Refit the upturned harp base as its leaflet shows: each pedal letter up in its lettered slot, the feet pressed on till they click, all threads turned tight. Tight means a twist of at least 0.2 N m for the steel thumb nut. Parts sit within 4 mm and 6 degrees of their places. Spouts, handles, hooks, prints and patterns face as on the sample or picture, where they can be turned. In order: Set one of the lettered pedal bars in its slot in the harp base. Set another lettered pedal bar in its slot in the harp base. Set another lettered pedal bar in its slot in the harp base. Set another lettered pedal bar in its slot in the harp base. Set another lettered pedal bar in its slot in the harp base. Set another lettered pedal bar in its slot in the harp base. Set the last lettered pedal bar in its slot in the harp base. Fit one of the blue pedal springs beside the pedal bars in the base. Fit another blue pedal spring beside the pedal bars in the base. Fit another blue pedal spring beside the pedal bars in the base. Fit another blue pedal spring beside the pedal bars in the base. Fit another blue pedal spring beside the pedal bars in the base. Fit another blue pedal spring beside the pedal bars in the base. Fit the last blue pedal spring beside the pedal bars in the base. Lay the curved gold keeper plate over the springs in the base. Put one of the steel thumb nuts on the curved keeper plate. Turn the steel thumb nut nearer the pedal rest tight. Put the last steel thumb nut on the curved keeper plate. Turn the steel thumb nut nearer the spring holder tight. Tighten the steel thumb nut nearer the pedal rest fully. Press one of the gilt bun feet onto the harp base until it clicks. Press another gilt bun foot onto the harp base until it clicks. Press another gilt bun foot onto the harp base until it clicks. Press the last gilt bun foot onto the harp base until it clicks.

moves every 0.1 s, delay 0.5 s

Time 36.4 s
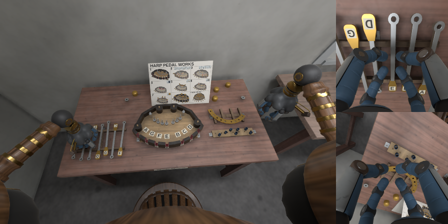C558 R636678360501600500403500523028t500476679i524500679m500524679r476500679e650631259 L385720335500600499435500424032t500526679i526500678m500474678r474500678e348626241 E496558

L500510499
L500505499
hold
Li501501501
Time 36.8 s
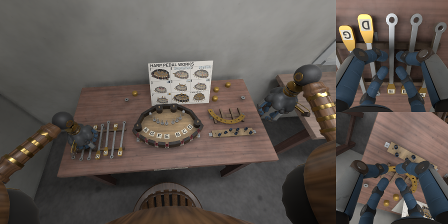C558 R636678360501600500403500523028t500476679i524500679m500524679r476500679e650631259 L384723335500600500435500424032t500526679i526500678m500474678r474500678e349627240 E496558

Lt500497501i497501501m500504501r504500501
hold
Lt500496500i496501500m500505500r505500500
Lt500494500i496501501m500506500r506500500
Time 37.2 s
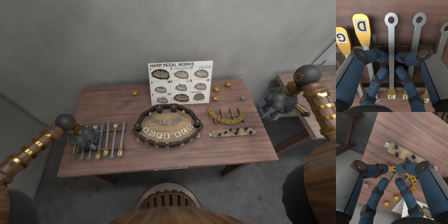C558 R636678360501600500403500523028t500476679i524500679m500524679r476500679e650631259 L384727335500600500435500424030t500524678i525500678m500474678r474500678e350628241 E496558

Li496500501m500506500r506500500
Lt500500499i501500500m500501500r506500500
Lt500495497i493501496m500508496r507500496
Lt500486492i481501488m499520488r518500488
Lt500479488i470501481m499530480r527499481
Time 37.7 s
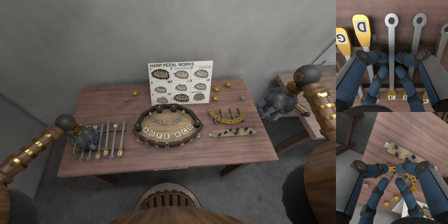C558 R636678360500600500403500523028t500476679i524500679m500524679r476500679e650631259 L384727335500600500435500424024t500521679i522500679m500478679r478500679e350628240 E496558

Lt500479487i469502479m498531479r528498481
Li471505481r525495483
Li473507482m496528481
Lr524493484
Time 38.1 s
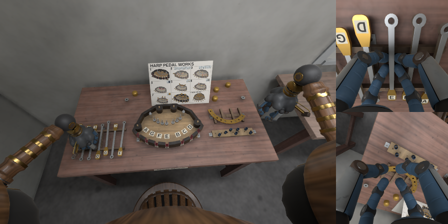C558 R636678360501600500403500523028t500476679i524500679m500524679r476500679e650631259 L384727335500600500435500424020t500519679i521499679m501480680r482501680e350628240 E496558

Li473508482
hold
Li473509482r524492484
hold
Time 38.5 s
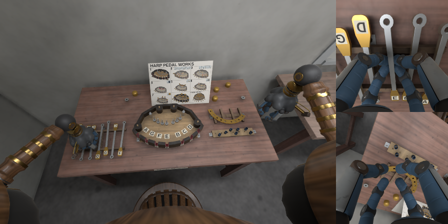C558 R636678360501600500403500523028t500476679i524500679m500524679r476500679e650631259 L385727335500600500435500424011t500515677i516496677m502484677r486504676e350628240 E496558

L499499500i473510481r524490484
hold
Lt501481488i473511481m495527481r523490484
hold
Lt501481488i473512481m494527481r523489484
L500497500
L500490500t501481488i473513481r523488484
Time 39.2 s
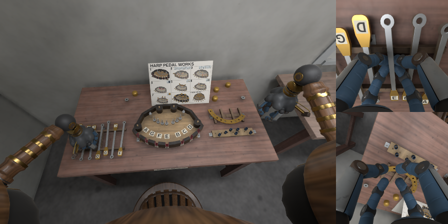C558 R636678360501600500403500523028t500476679i524500679m500524679r476500679e650631259 L384727335500600500435500424011t500515677i516496677m502484677r486503676e350628241 E496558

L501481500501502500500
L505469500501510500500
L510462500500519500500t501481488i473515481m493528481r523487484
L516464500499527500500
L520472501499532500500t501481488i473516481r523486484
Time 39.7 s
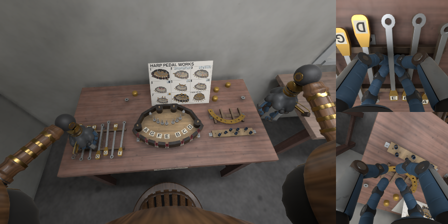C558 R636678360501600500403500523028t500476679i524500679m500524679r476500679e650631259 L384727335500600500435500424011t500515677i516497677m502484677r486503676e350628241 E496558

L525479502499534500500t501481488
L530483502499534499500t501481488r523485484
L536486502499534499500t502481488i472517481m492528481
L540489502500533499500t502481488
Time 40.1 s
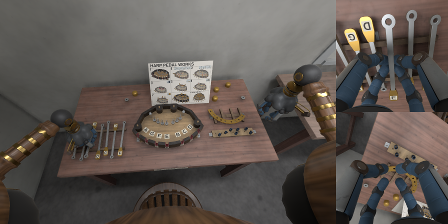C558 R636678360501600500403500523028t500476679i524500679m500524679r476500679e650631259 L387715335500600500424500435011t500515677i516497677m502484677r486503676e345622242 E496558

L544493503500533499500t502481488i472518480r523485484
L546496504499534499500t502481488r523484484
L546497504499534499500t502481488m491528481
L545497504499533498500t502481488
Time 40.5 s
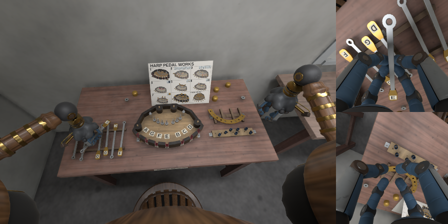C558 R636678360501600500403501523028t500476679i524500679m500524679r476500679e650631259 L397706336500600499402499480012t500515677i516497677m503484677r486502676e340611253 E496558

L545498503499533498500t502481488r523484484
L544498503500534498500t502481488r523483484
L544498503500534498500t502481488m490528481
L544498503499533498500t502481488
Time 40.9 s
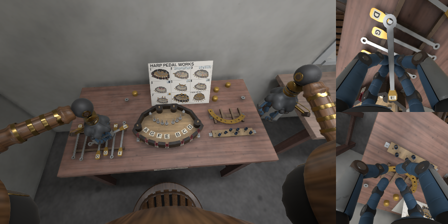C558 R636678360501600500403501523028t500476679i524500679m500524679r476500679e650631259 L416703338499600498405500531012t500515677i516497677m503484677r486502677e342606272 E496558

L544498503499533498500t502481488
L544497504500533498500t502481488m490528480
L544497503500533498500t502481488m489528480
L544498503499533497500t502481488
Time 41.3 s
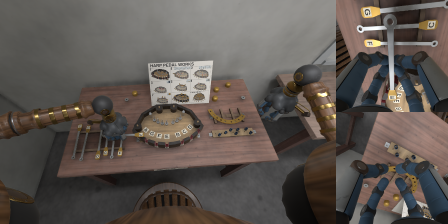C558 R636678360501600500403501523028t500476679i524500679m500524679r476500679e650631259 L436702339499600497433502574012t500515677i516497677m503484678r486502677e349603292 E496558

L546498504499531497500t502481488
L548498503499529498500t503481488
L551499504500528498500t503481488e547501531
L551499504500529497500t503481488m488528480e548501528
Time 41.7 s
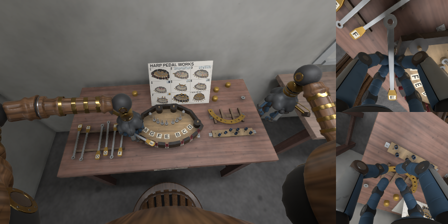C558 R636678360501600500403501523028t500476679i524500679m500524679r476500679e650631259 L456702341499600496478504597012t500515677i516497677m503484678r486502677e362600312 E496558

L546501503499530497500t503481488e545499524
L538502502499528497500t503481488
L524506501500520498500t503481488
L511509500500511499500t503481488
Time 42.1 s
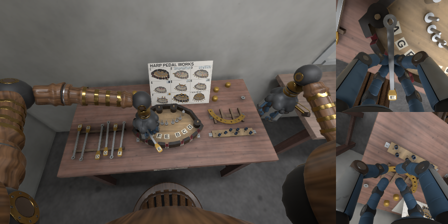C558 R636678360501600500403501523028t500476679i524500679m500524679r476500679e649631259 L476702343499600494526506596012t500515677i516497677m503484678r486502677e380598329 E496558

L503506500500504499500t503481488
Lt503481488m487528480
Lt503481488
Lt503481488
